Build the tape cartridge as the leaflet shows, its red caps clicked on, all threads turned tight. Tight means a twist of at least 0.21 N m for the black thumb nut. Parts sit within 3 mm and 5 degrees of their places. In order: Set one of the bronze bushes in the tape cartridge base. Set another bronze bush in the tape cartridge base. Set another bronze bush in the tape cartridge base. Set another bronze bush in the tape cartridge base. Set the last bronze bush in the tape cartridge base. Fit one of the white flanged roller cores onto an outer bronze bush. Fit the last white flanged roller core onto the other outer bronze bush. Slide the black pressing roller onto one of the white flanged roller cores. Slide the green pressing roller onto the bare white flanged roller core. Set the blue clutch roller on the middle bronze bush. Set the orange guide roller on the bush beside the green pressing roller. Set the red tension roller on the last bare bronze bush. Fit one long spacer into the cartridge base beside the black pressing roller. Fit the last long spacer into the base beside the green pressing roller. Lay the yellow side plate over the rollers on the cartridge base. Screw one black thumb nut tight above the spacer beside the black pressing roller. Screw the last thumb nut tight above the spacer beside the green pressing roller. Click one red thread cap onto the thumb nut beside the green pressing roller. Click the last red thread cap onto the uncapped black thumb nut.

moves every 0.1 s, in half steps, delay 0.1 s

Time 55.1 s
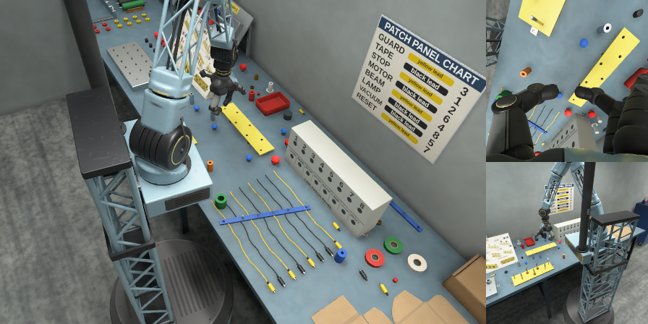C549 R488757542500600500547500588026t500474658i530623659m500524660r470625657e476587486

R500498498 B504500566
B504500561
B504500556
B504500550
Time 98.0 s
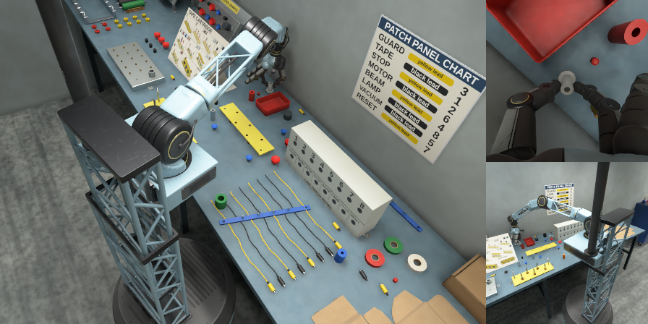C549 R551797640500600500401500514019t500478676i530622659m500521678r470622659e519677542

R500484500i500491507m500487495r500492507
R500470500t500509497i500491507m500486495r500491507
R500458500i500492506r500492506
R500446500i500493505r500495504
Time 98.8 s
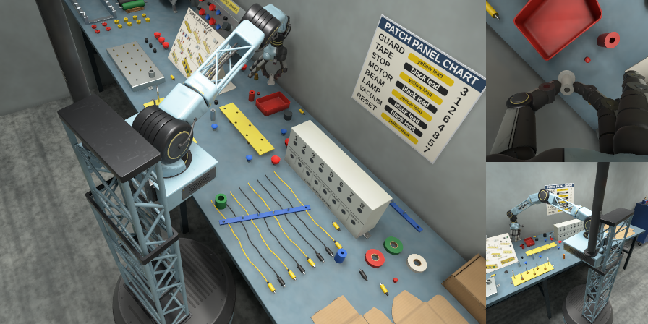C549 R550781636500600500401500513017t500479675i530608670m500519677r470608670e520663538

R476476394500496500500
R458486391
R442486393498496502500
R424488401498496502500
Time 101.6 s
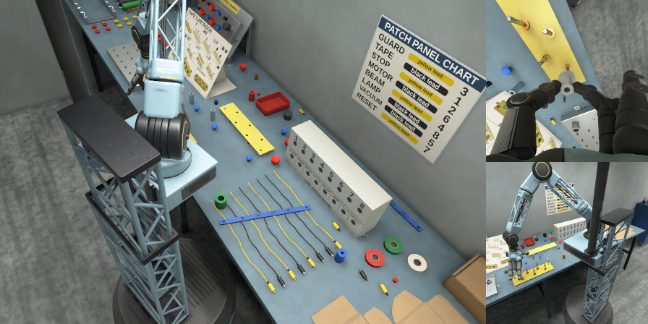C549 R411774587500600500400500497017t500479675i530608671m500519677r470606672e451612531

hold
hold
hold
R498508498
R498518496
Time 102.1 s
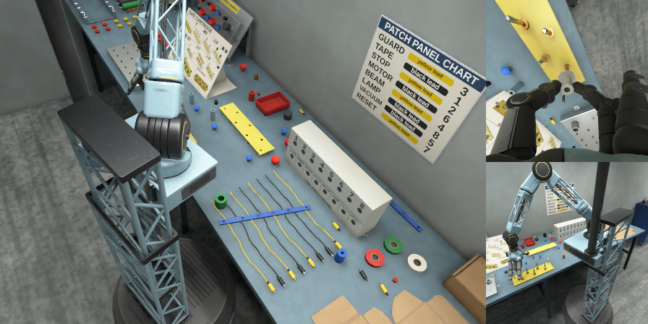C549 R411774587500600500400500497017t500479675i530608671m500519677r470606672e451612531

R498524496
R500522498
R500522498
R502526500500500498500
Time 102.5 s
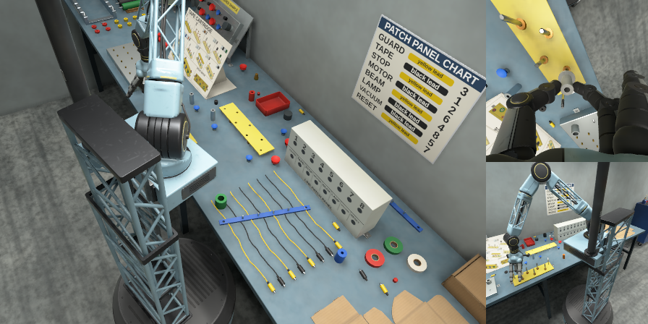C549 R410778586500600500400500497017t500479675i530608671m500519677r470606672e450614533

R502536500
R502542500
R502546498
R502544498
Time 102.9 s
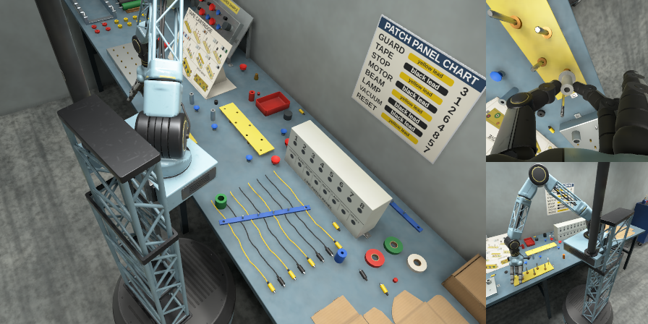C549 R410785587500600500400500497017t500479675i530608671m500519677r470606672e447619537

R502534498
R502520498t500506498m500489496
R502508498t500502499m500496499r500501500
Rt500499500m500501500
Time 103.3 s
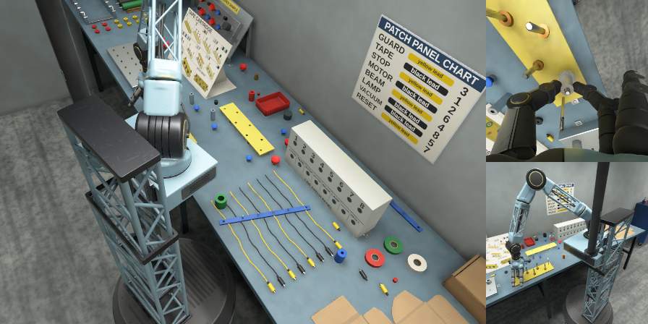C549 R410792587500600500400500497017t500479675i530608671m500519677r470606672e445623541

hold
R500502498t500499500r500501500
Rt500499500m500500499
Rt500496500m500502500r500499501
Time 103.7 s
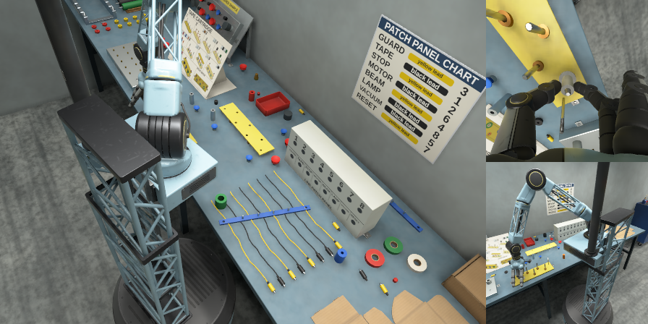C549 R411793586501600500400501497020t500478675i530608671m500522678r470606671e445624541

Rt500492500i500506496m500507500r500505497
Rt500491500i500509493m500508500r500507495
Rt500494500m500506500r500513490
R500498500i500505496r500510493
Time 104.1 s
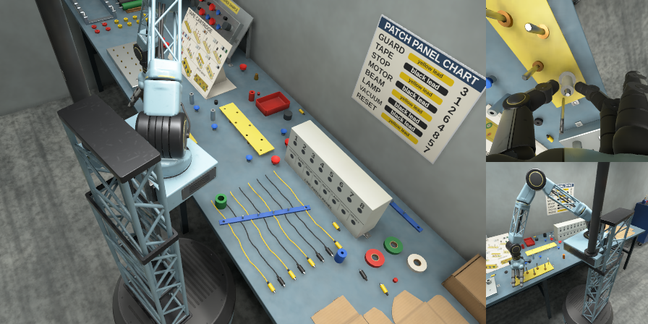C549 R410793586501600500400501497031t500472675i530612668m500527677r470608670e445624541

R500490500i500506495m500501501r500509493
R500480500i500514488
R500464500i500513489r500507494
R504450500r500507494
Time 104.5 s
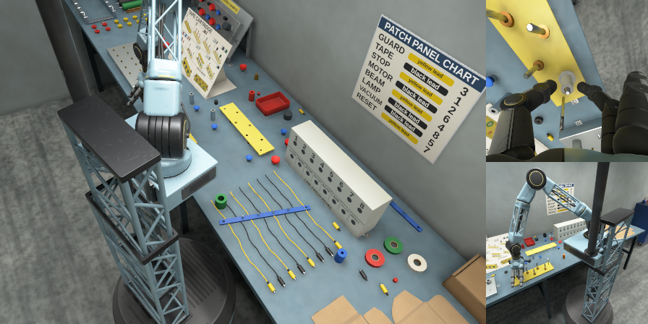C549 R410791586501600500400501497037t500469675i530614666m500530678r470617663e445622540

R526442492502512500500i500508493r500506495
R558442485502530500500t500499501
R590452476502546500500i500503497
R611464472502554500500i500500499
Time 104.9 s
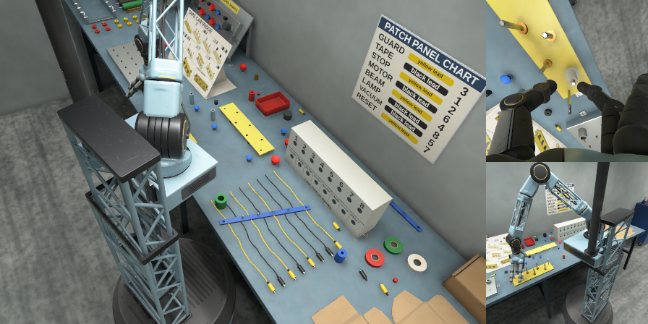C549 R416780585501600501400501506037t500469675i530624657m500530678r470625657e449614533

R619472468504558500500
R621472468504560498500
R621474468502560498500i500501500
R621474470502560496500
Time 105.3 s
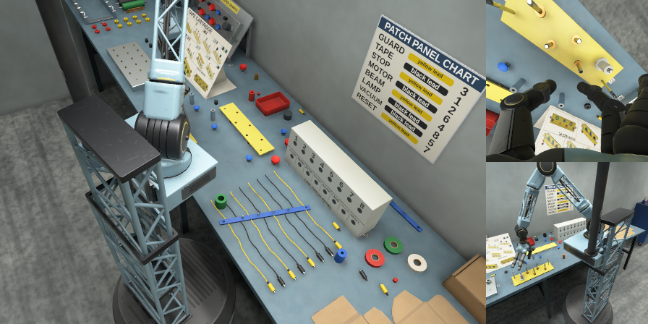C549 R436774579501600503408500540038t500468676i530624657m500530678r470625657e457604523

R621476470502560496500
R621474468502560496500
R623476468502560496500
R623476470502560496500
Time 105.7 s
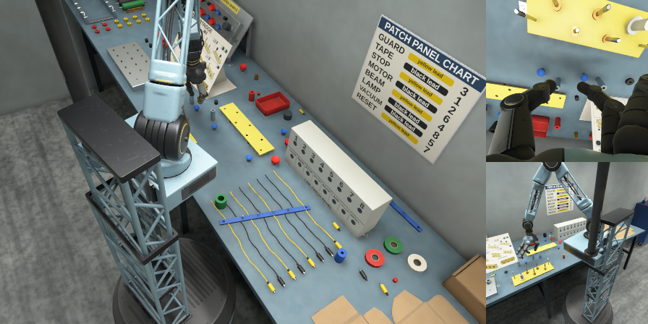C549 R461769573504600504434500575038t500468676i530625657m500530678r470625657e463598514

R619476470500560496500
R619476468500560494500
R621478468500560494500
R621478470500560494500
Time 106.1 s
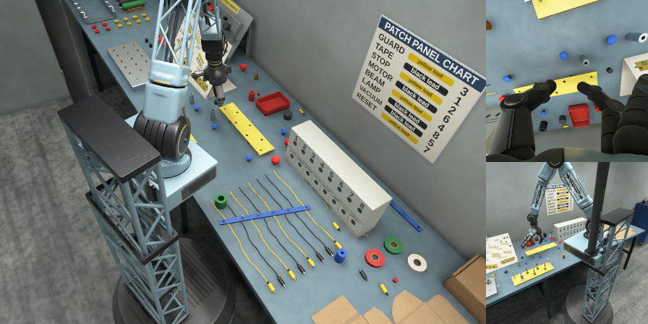C549 R489763565509600502478500597038t500468676i530624657m500530678r470625657e468594508

R623478470498560494500e514498494
R623478470498560494500e514502498
R621478470498560496500e520504500
R623478470498560496500e526508504
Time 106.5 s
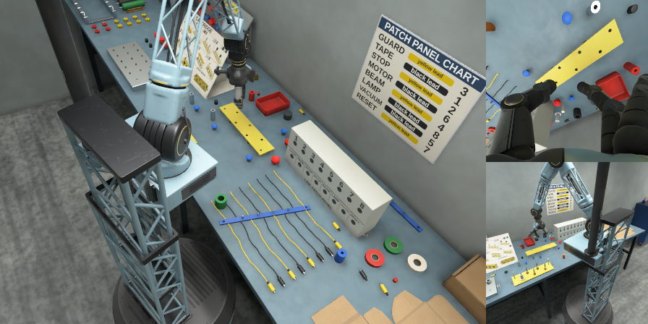C549 R511759559511599498516500599038t500468676i530624658m500530678r470625657e473593506

R623478470498560494500e528512509
R621480470498560494500e530516513
R621480470498560496500
R623480470498560498500
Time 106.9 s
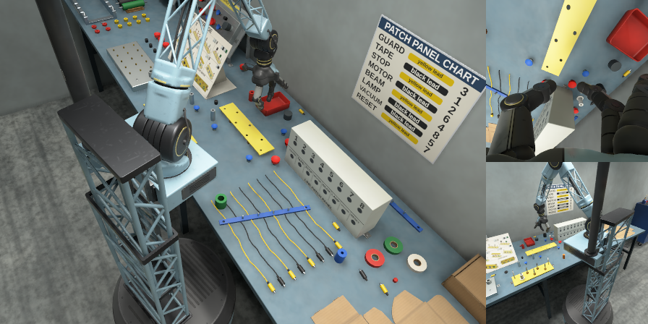C549 R538754551512599491561500580038t500468676i530624658m500530678r470625657e479596507

R625482470498560498500
R623480468500560498500
R623482468500560498500
R623482468500558500500
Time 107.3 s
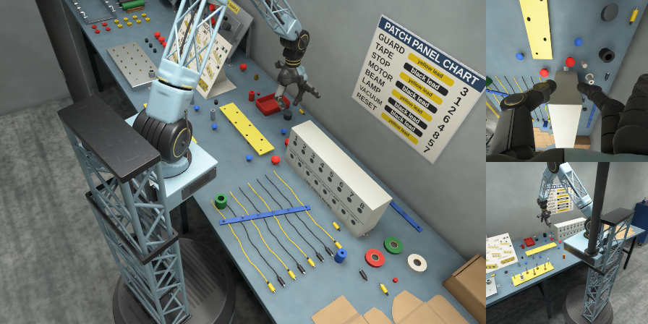C549 R564750545507599486589500546038t500468676i530624658m500530678r470625657e489601510

R625492470500560500500
R623504470500560498500
R608526476500552498500
R590546484500540498500
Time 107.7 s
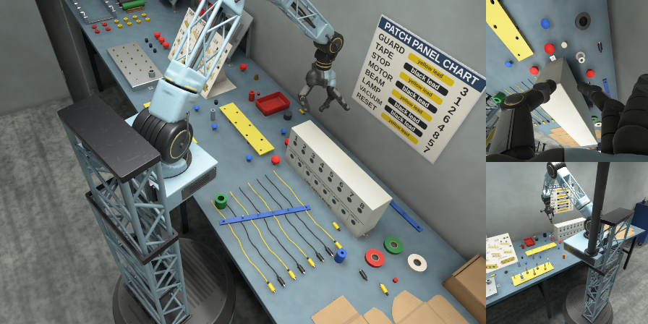C549 R589748538500599484600500504038t500468676i530624658m500530678r470625657e503611513

R556580493500522498500
R522610498
R500622500
R498616500502498498500
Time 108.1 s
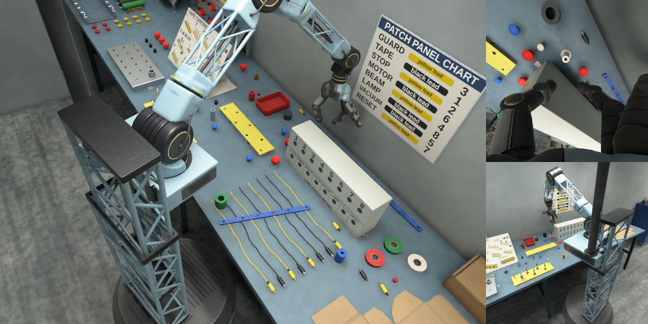C549 R602763536497599484599500485038t500468676i530624658m500530678r470625657e516625518

R498592498
R498568498
R496536502
hold
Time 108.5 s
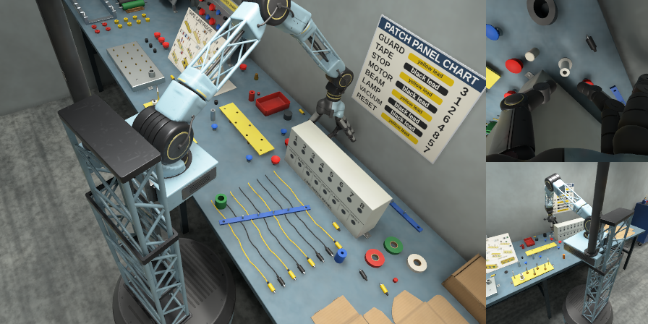C549 R602783535498599484599500485038t500468676i530624658m500530678r470625657e522636522

hold
hold
hold
R498518498
